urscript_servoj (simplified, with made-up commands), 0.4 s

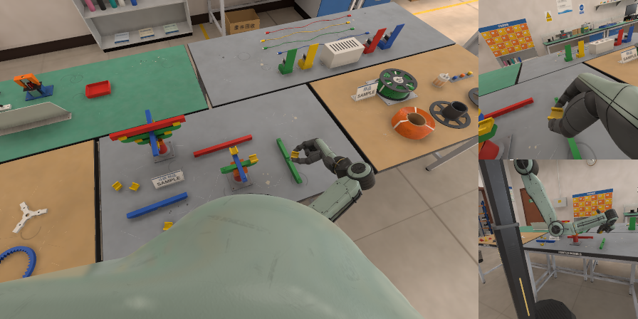R joints 41 14 90 56 -90 -12, 576 -144 139, 6 73 -68, 100 -9 0, 14, tips 20 32 149, 21 76 150, 8 54 76, -13 51 67. Torso joints 726. Base. Head 10 60. Camera 96 11 870, 49 9 -87, 17 -98 0
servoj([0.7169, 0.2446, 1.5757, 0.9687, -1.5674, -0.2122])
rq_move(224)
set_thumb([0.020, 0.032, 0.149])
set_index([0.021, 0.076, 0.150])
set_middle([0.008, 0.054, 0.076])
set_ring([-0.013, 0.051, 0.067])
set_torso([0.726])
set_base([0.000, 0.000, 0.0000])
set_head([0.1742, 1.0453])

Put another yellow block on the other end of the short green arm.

servoj([0.6063, 0.1697, 1.8015, 1.0068, -1.7090, -0.1114])
rq_move(255)
set_thumb([0.021, 0.042, 0.147])
set_index([0.022, 0.066, 0.148])
